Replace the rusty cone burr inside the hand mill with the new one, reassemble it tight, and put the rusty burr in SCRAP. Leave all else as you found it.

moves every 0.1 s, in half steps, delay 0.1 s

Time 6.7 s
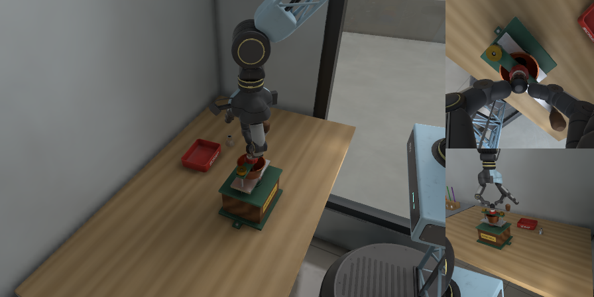C539 R512634418500600500476500597020t500477658i530624657m500520660r470625657e602492413

Rt500499499m500499499
R501502501500498500500t500503498i500497502m500494497r500498502
R500500500t500508496i500493506m500490494r500494505
R500500500500492500500t500510495i500492506m500486492r500491508
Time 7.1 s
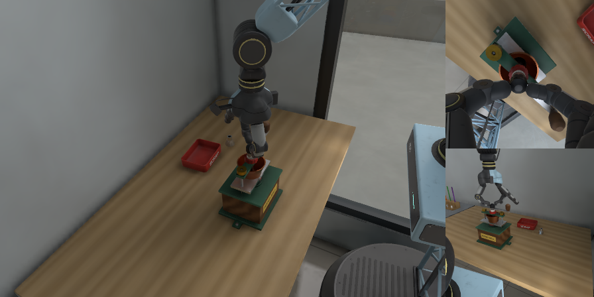C539 R512634418499600500475500597020t500476658i530621659m500519660r470623659e602492413

R500500500500462500500i500492506r500492507
R500500500501428499500t500511495i500492506m500485493r500492506
R499500499501408499500i500492505r500492506
R499500499500404500500i500492505r500494504
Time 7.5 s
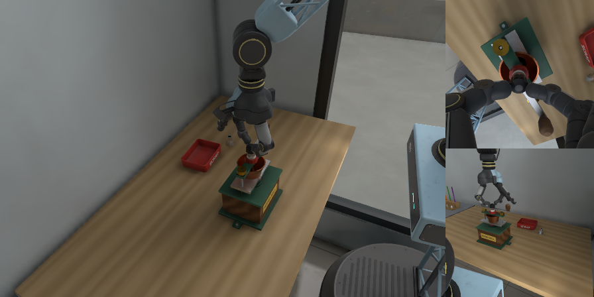C539 R512634418500600501438500578019t500477658i530612667m500519660r470610669e602492415

R499500499500406500500i500492505r500498501e503502525
R499500499500406500500i500492505
R499500499500406500500i500492504
R500500497500406500500i500492504
